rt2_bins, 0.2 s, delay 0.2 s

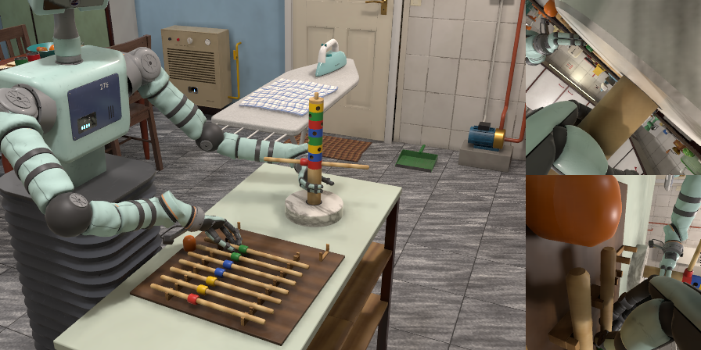R 466 23 851, 75 -1 -66, 1 100 0, 7, tips 13 29 105, 18 48 106, 3 49 106. L 598 319 919, 96 -27 0, 27 96 0, 36, tips 12 -15 105, 18 -63 105, 3 -63 105. Base. Camera 1141 -1078 1657, -42 80 -42, 89 46 -2

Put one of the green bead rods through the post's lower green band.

0 127 128 140 128 104 128 255 128 128 128 128 129 128 128 128 128 128 132 128 128 127 153 141 128 128 128 128 128 128 128 128 128 128 128 128
